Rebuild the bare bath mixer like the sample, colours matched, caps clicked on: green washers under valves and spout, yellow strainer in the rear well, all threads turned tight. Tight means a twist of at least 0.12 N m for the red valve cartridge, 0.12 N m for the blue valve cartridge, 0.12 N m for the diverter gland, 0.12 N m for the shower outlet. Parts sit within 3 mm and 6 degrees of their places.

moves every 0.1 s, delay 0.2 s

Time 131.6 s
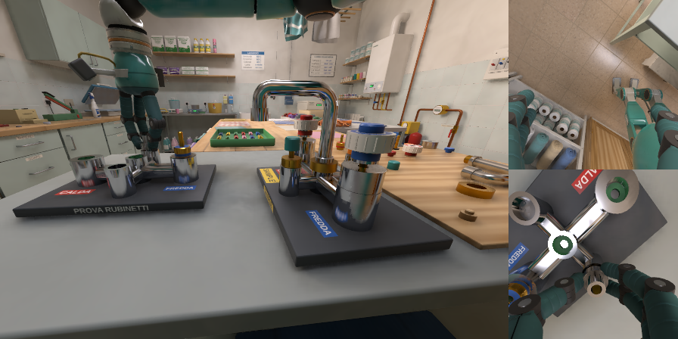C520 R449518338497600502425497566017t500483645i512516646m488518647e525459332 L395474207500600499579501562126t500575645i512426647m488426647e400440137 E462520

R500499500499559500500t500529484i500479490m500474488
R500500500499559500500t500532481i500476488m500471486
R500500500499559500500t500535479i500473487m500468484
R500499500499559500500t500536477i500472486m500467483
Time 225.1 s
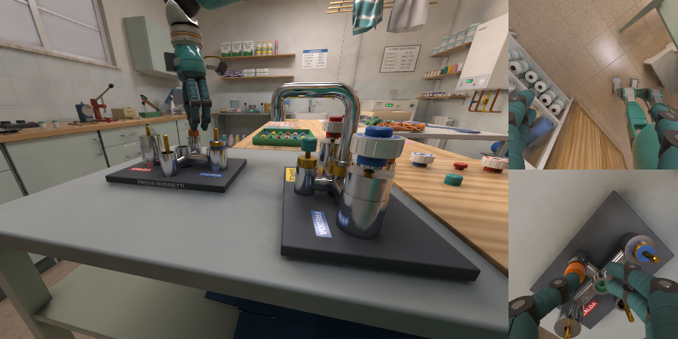C520 R468511355502600497556497417028t500477645i512522647m488522647e537445333 L395474207500600499579501562126t500575645i512426647m488426647e400440137 E462520

R501516499
Rt500498502
Rt500497503
R502509498t500496503
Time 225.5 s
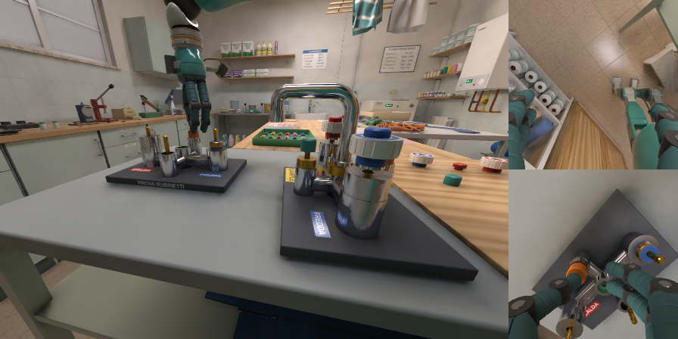C520 R467512356500600499555499417027t500479644i512522647m488522647e537445333 L395475207500600499579501562126t500575645i512426647m488426647e400440137 E462520

R502504498t500495504
R502498498
R501494499t500496503
R500494500t500497501
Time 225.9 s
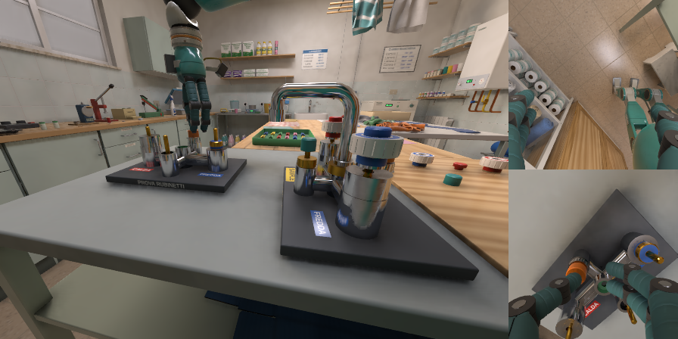C520 R467512356500600499555499417027t500478645i512522647m488522647e537445333 L395475207500600499579501562126t500575645i512426647m488426647e400440137 E462520

Rt500501499
Rt500502498
hold
R500501500t500501499
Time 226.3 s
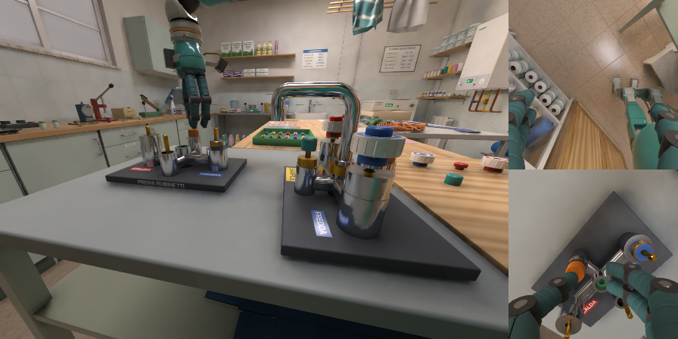C520 R468509355502600497556497417031t500474647i512522647m488522647e537444332 L395474207500600499579501562126t500575645i512426647m488426647e400440137 E462520

R500505500
R500510500
R500512500
R501512500
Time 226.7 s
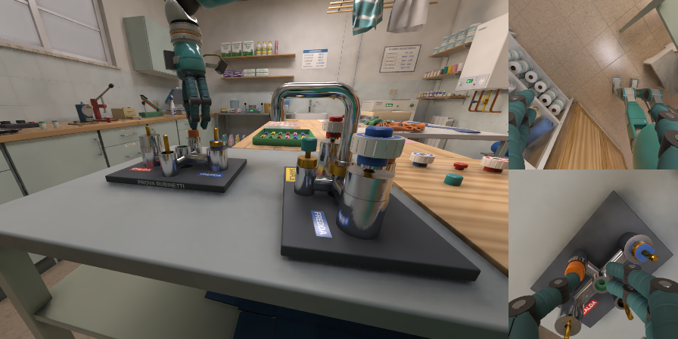C520 R468511355502600497556497417029t500476646i512522647m488522647e537444333 L395474207500600499579501562126t500575645i512426647m488426647e400440137 E462520

R501515499
R501518499
Rt500497502
Rt500496503
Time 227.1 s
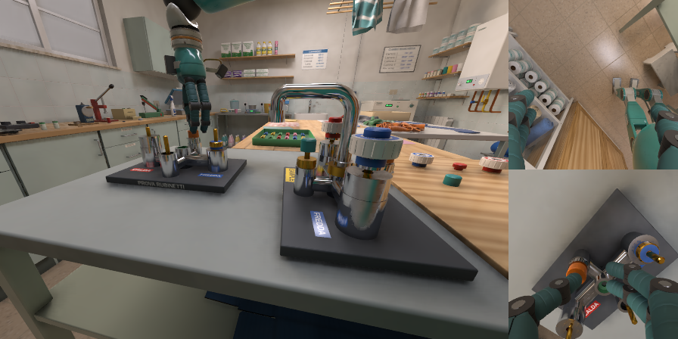C520 R467512356500600499555499417026t500479644i512522647m488522647e537445333 L395475207500600499579501562126t500575645i512426647m488426647e400440137 E462520

R503511497t500495504
R503505497t500494504
R502499498t500494504
R501494499
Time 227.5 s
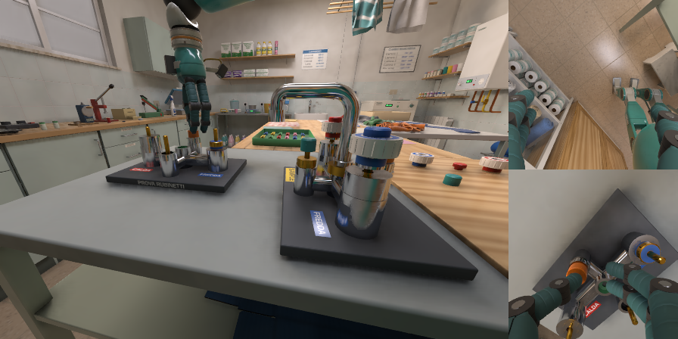C520 R467512356500600500555500417027t500478644i512522647m488522647e537445333 L395475207500600499579501562126t500575645i512426647m488426647e400440137 E462520

R500494500
R500496500t500500499
Rt500503498
hold
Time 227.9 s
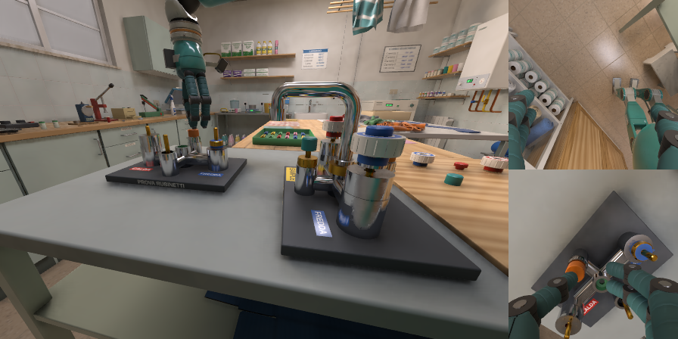C520 R468509355502600498556497417032t500473647i512522647m488522647e537444333 L395474207500600499579501562126t500575645i512426647m488426647e400440137 E462520

R501500500t500498499i500504500m500504500
R508495501t500492500i500509500m500509500
R517489501t500492500
R530486501e530488500
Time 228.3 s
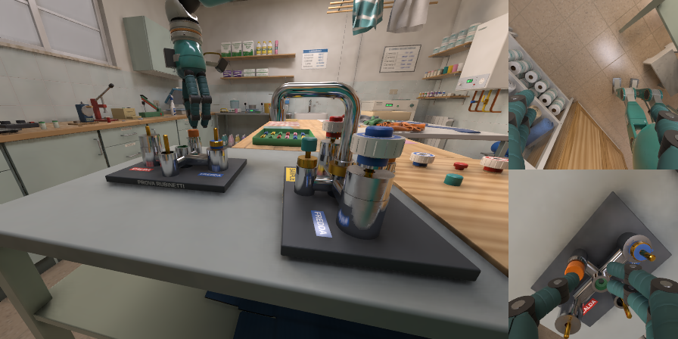C520 R468509355502600497556497417033t500474646i512524647m488524647e537444333 L395474207500600499579501562126t500575645i512426647m488426647e400440137 E462520

R541486502e541487499
R552492503500499500500
R559499503
R562503503
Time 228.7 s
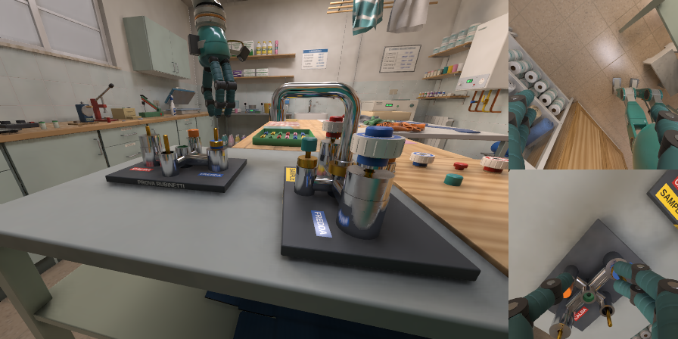C520 R483503356501600498556497417046t500468646i512531647m488531647e550440333 L395474207500600499579501562126t500575645i512426647m488426647e400440137 E462520

R563504503500499499500
R562504503
R562504503
R562505503499499500500
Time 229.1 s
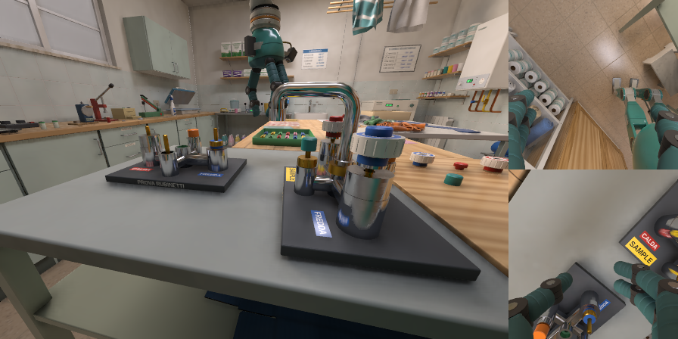C520 R510504357502600498557497418047t500468646i512531647m488531647e575440329 L395474207500600499579501562126t500575645i512426647m488426647e400440137 E462520

R562505503
R562504503500499499500
R562504503
R562504503500499499500
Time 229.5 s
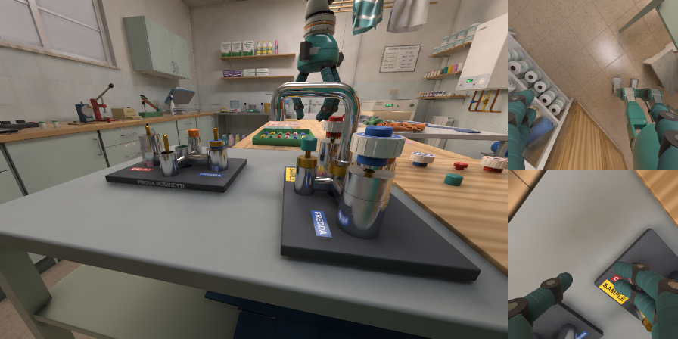C520 R537506358501600497558497419047t500468646i512531647m488531647e596443320 L395474207500600499579501562126t500575645i512426647m488426647e400440137 E462520

R562504503
R562504503e527510472
R562504503500499499500e524510472
R562504503e520507474
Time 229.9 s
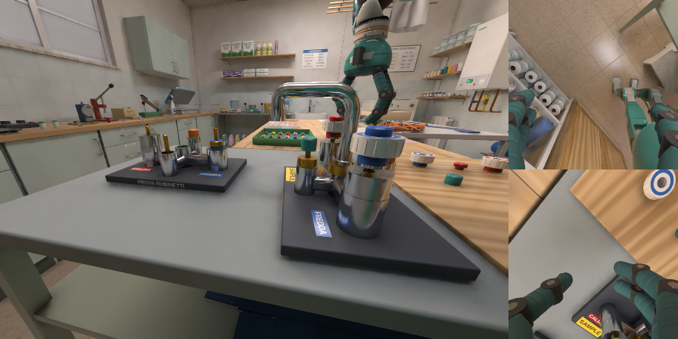C520 R565508360502600497559497419047t500468646i512531647m488531647e612446307 L395474207500600499579501562126t500575645i512426647m488426647e400440137 E462520

R563504503500499499500e516505476
R562504503e513504479
R562505502e510504483
R561503503500499500500e508504485
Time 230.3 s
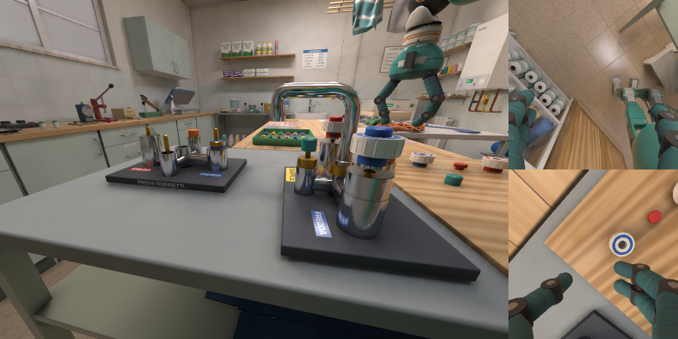C520 R592509361502600497560496420047t500468646i512531647m488531647e621449295 L395474207500600499579501562126t500575645i512426647m488426647e400439137 E462520

R562504503
R562504503500499499500
R561505502
R559504503501499499500
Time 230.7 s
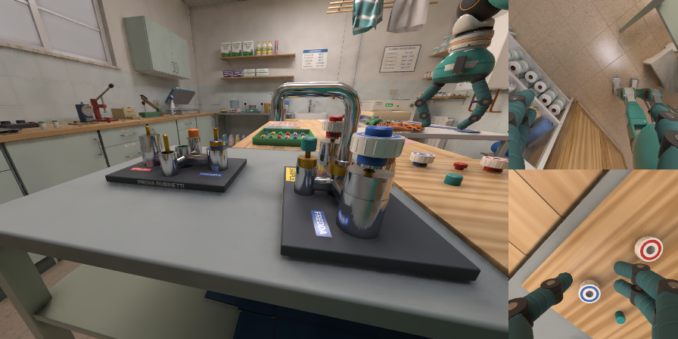C520 R619511362501600497561497421047t500468646i512531647m488531647e624451289 L395474207500600499579501562126t500575645i512426647m488426647e400440137 E462520

R555503503e496504511
R545503502500499499500
R534503502
R519501501
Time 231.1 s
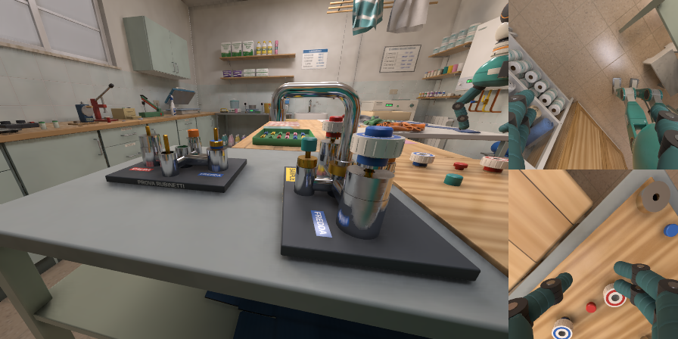C520 R644513363502600497562497421047t500468646i512531647m488531647e623451292 L395474207500600499579501562126t500575645i512426647m488426647e400440137 E462520

hold
hold
hold
hold
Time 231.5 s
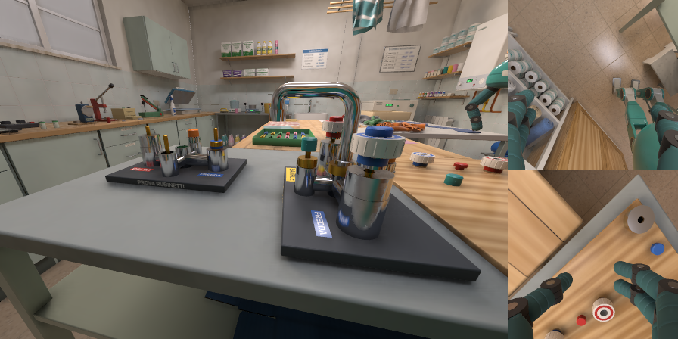C520 R651513363502600497562496422047t500468646i512531647m488531647e621451296 L395474207500600499579501562126t500575645i512426647m488426647e400440137 E462520

B494495500
B484487500
B474479500
B467474500
B466473500
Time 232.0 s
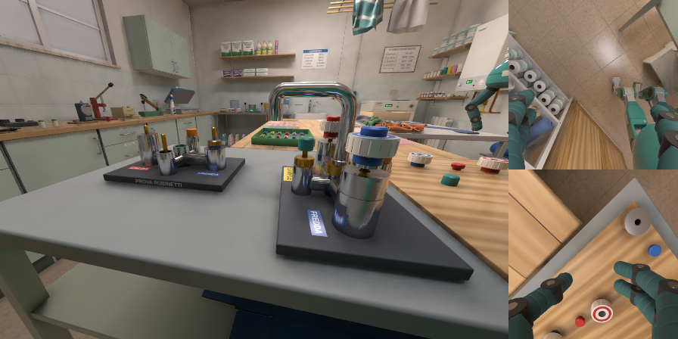C520 R651513363503600497562496422047t500468646i512531647m488531647e622451296 L395475207500600499579500562126t500575645i512426647m488426647e401439137 E462520

B470476500
B479482500
B490491500
hold
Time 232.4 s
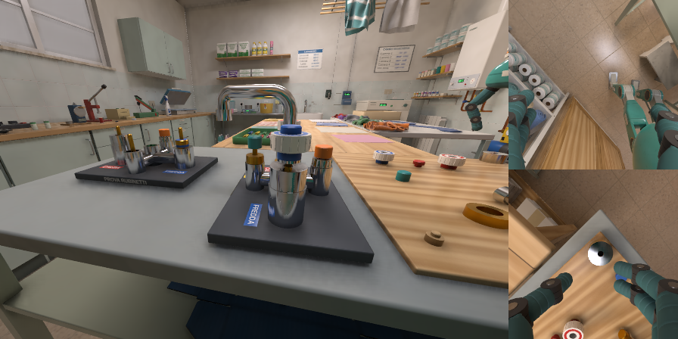C520 R651514363502600497562496422047t500468646i512531647m488531647e620452296 L395474207500600499579501562126t500575645i512426647m488426647e400440137 E462520

hold
hold
hold
hold
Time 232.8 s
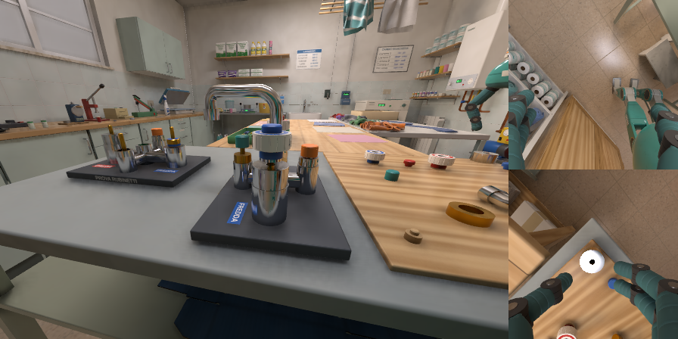C520 R651513363502600497562496422047t500468646i512531647m488531647e621451296 L395475207500600499579501562126t500575645i512426647m488426647e401440137 E462520

hold
hold
R500500500
hold
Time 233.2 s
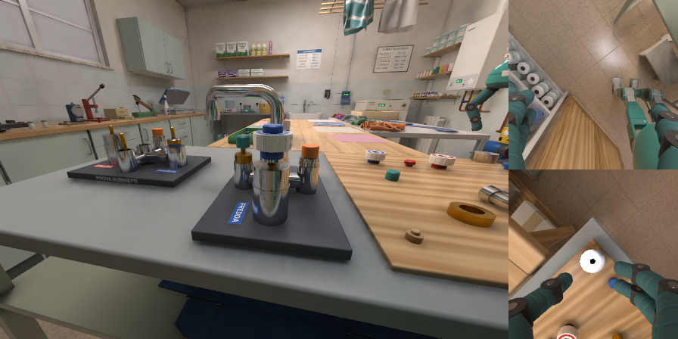C520 R651513363502600497562496422047t500468646i512531647m488531647e621451296 L395474207500600499579501562126t500575645i512426647m488426647e400440137 E462520

hold
R500505500
R499512500
R499518500
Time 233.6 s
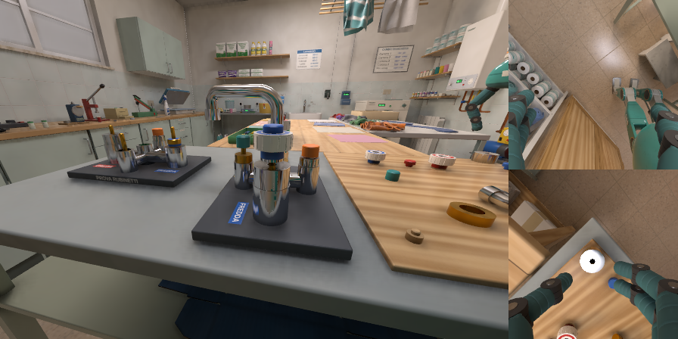C520 R651513363502600497562496422047t500468646i512531647m488531647e621451296 L395474207500600499579501562126t500575645i512426647m488426647e400440137 E462520

R500522500
R500516500
R500506500
hold
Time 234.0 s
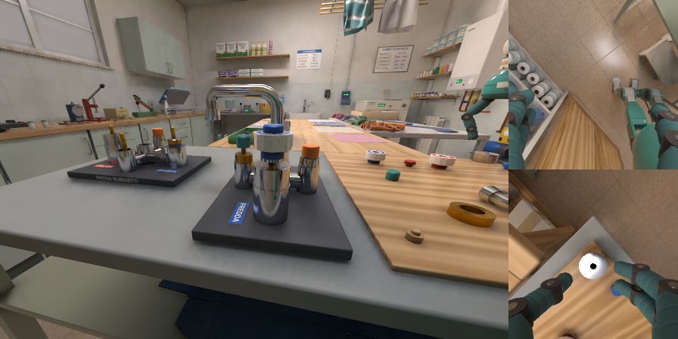C520 R651521363502600497562496422047t500468646i512531647m488531647e621452297 L395474207500600499579501562126t500575645i512426647m488426647e400440137 E462520

hold
R500506499
R500512499
R500516500
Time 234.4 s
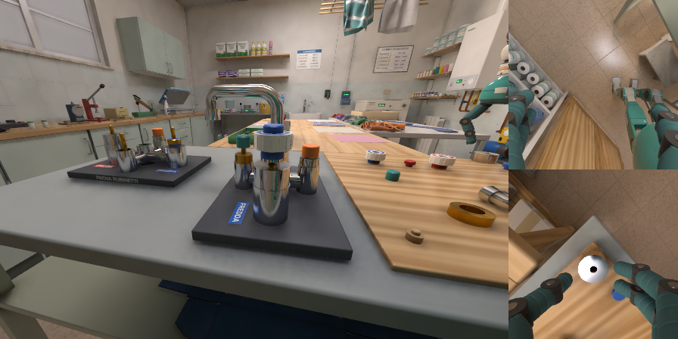C520 R651522363502600497562496422047t500468646i512531647m488531647e621453297 L395474207500600499579501562126t500575645i512426647m488426647e400440137 E462520

R500516500500499500500
R500513500
R500509501
hold
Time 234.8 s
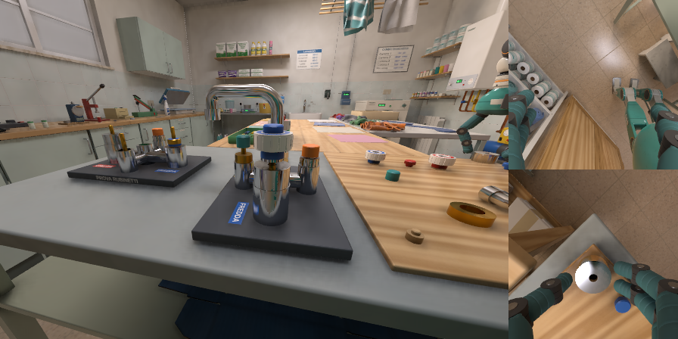C520 R651529363503600497563496422047t500468646i512531647m488531647e620454298 L395474207500600499579501562126t500575645i512426647m488426647e400440137 E462520

R500501500
hold
hold
Rt500504500i500496500m500495500
Rt500505500i500495500
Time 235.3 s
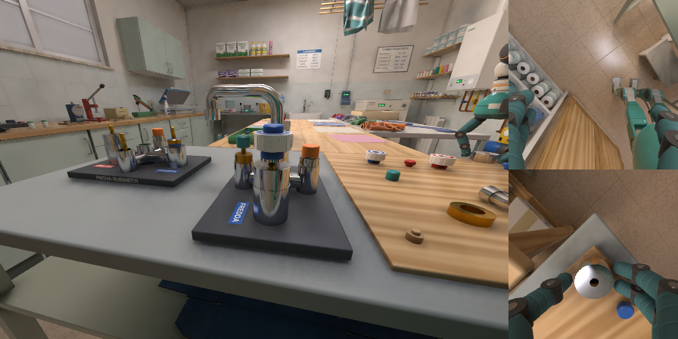C520 R651531363502600497563496422047t500468646i512531647m488531647e620454298 L395474207500600499579501562126t500575645i512426647m488426647e400440137 E462520

Rt500505500i500495500m500495500
Rt500505500i500495500m500495500
Rt500505500i500495500m500495500
Rt500500499i500495500m500499500
Rt500506498i500496499m500495499
Rt500513496i500492497m500491497
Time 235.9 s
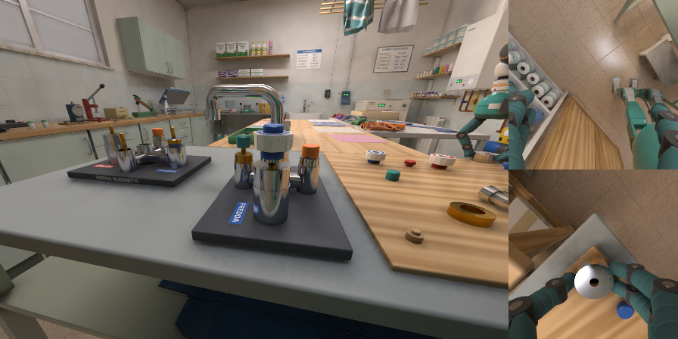C520 R651531363502600497563496422035t500473646i512525647m488526647e620454298 L395474207500600499579501562126t500575645i512426647m488426647e400440137 E462520

R500499500t500516496i500491497m500489497
R500493500t500512497i500493498m500491498
R498487500
R489480499i500492498e507498488
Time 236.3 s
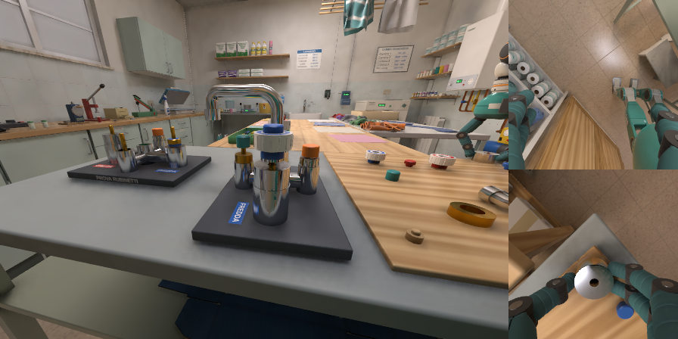C520 R651531363502600497563496422033t500474645i512524646m488525647e620454298 L395474207500600499579501562126t500575645i512426647m488426647e400440137 E462520

R476476498t500512496i500491497m500490497
R460477496t500514495i500490497m500489496
R446482495t500516495i500489497m500487496
R439486495i500488497e505498487
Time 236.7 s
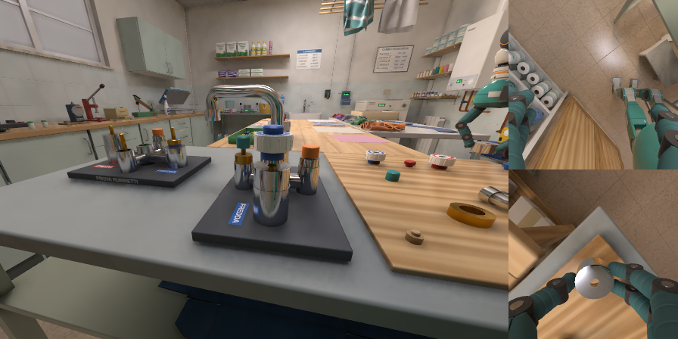C520 R647524363502600497563496422033t500474645i512524646m488525647e623453293 L395475207500600499579501562126t500575645i512426647m488426647e400440137 E462520

R438488495e502499494
R438488495e500499499
R438489494500499501500e498498505
R437489494e495497510
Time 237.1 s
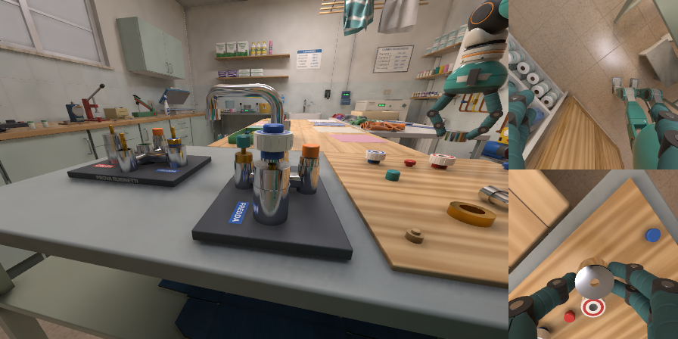C520 R621516360503600497563496422033t500475645i512524646m488525647e625451288 L395474207500600499579501562126t500575645i512426647m488426647e400440137 E462520

R437489494e492496515
R438489495e489496519
R438488495499499501500e486496523
R438488494
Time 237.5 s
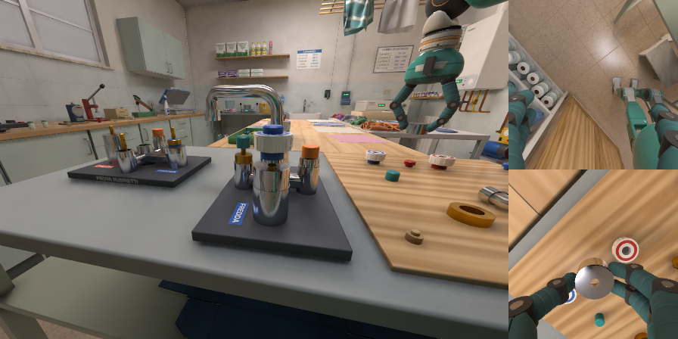C520 R593511358503600498564496423033t500475645i512524646m488525647e623450291 L395475207500600499579501562126t500575645i512426647m488426647e400440137 E462520

R438488494
R438489495
R438489495
R438488494500499501500
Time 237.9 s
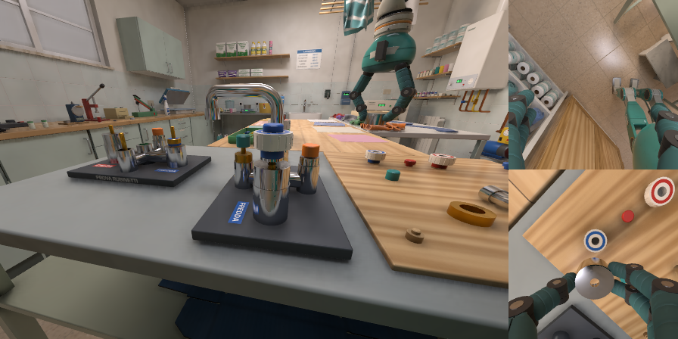C520 R570506356503600497564496424033t500475645i512524646m488525647e616447302 L395474207500600499579501562126t500575645i512426647m488426647e400440137 E462520

R439488494
R439488494e460489528
R438489495
R438490495500499501500
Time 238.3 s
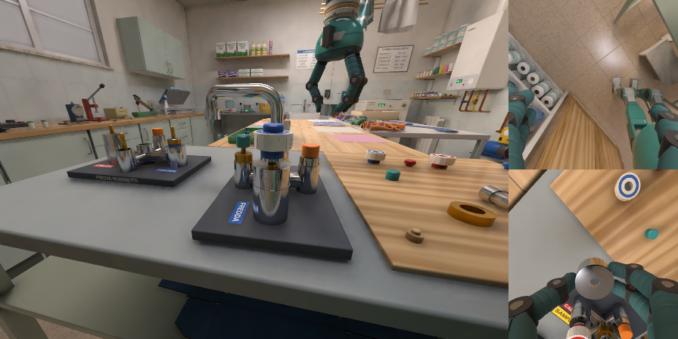C520 R539501353503600497565496424033t500475645i512524646m488525647e602443316 L395474207500600499579501562126t500575645i512426647m488426647e400440137 E462520

R438494494
R438498494
R438502494e444493514
R437505494500499500500
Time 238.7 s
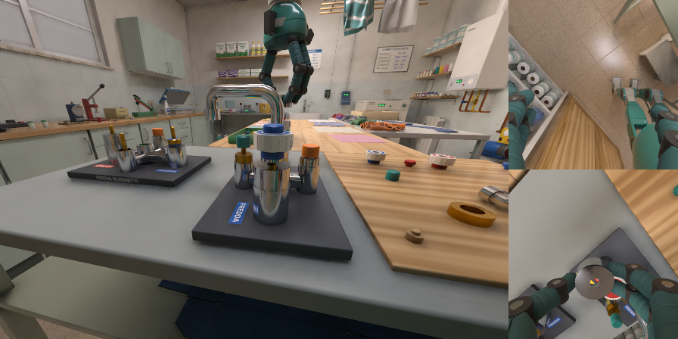C520 R512497350503600497566496425033t500475645i512524646m488525647e581439327 L395474207500600499579501562126t500575645i512426647m488426647e400440137 E462520

R437505494
R438507494
R440508494500499501500
R444509495
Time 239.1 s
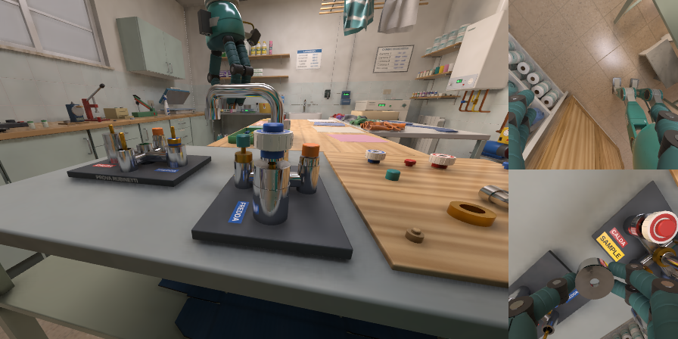C520 R484498348503600497566496425033t500475645i512524646m488525647e555438332 L395474207500600499579501562126t500575645i512426647m488426647e400440137 E462520

R450509495
R461509496
R472508497
R485504499
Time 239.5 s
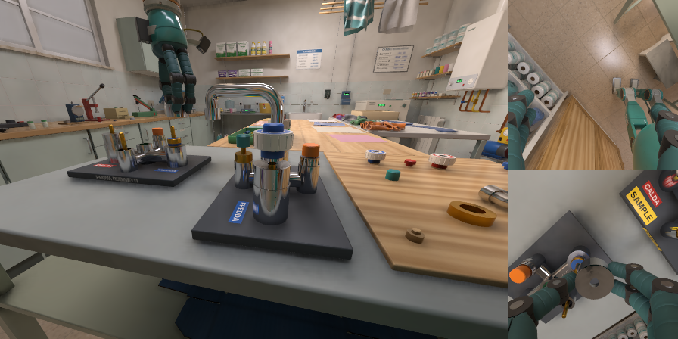C520 R460502346503600497567496426033t500475645i512524646m488525647e531441330 L395474207500600499579501562126t500575645i512426647m488426647e400440137 E462520

hold
hold
hold
R508502507
